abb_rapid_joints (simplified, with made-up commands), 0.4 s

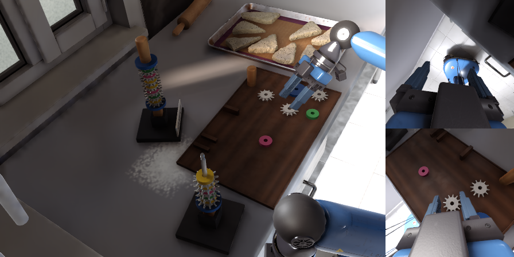R joints 29 -10 113 35 -79 -57, 465 -283 55, 58 33 -74, 49 -87 0, 48. L joints 6 11 104 0 -115 -6, 488 256 82, 0 0 -100, 0 -100 0, 94. Torso joints 789. Base. Camera 550 561 818, 17 -67 -72, -98 -14 -10
T_ROB_R: MoveAbsJ [28.8,-10.3,112.5,35.4,-79.2,-57.5], v10, fine, tool0;
T_ROB_R: g_MoveTo 47.8;
T_ROB_L: MoveAbsJ [5.8,11.1,103.9,0.0,-115.0,-5.8], v10, fine, tool0;
T_ROB_L: g_MoveTo 94.0;
Set_torso [789.2];
Set_base [0.0,0.0,0.0];

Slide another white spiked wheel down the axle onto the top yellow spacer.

T_ROB_R: MoveAbsJ [28.8,-10.3,111.8,35.2,-78.5,-57.9], v20, fine, tool0;
